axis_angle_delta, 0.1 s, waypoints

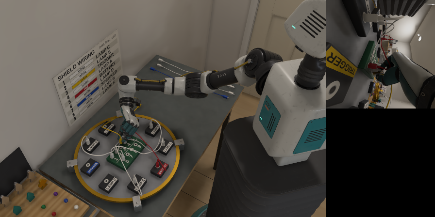R 498 -323 93, 63 51 -58, -56 82 11, 1, tips 14 34 124, 16 55 126, 6 45 62, -10 43 56, -22 42 51. Base. Camera 525 516 1142, -17 -67 -72, -97 24 0

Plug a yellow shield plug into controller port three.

position: 0.4 1.0 0.6; rotation: -0.71 -0.70 0.05 0.9; gripper: 0.0; thumb: 0.2 1.3 -0.4; index: 0.2 -1.3 -0.5; middle: 0.0 0.0 0.1; ring: 0.0 -0.1 0.0; little: 0.1 -0.1 0.1
base: 0.0 0.0 0.0
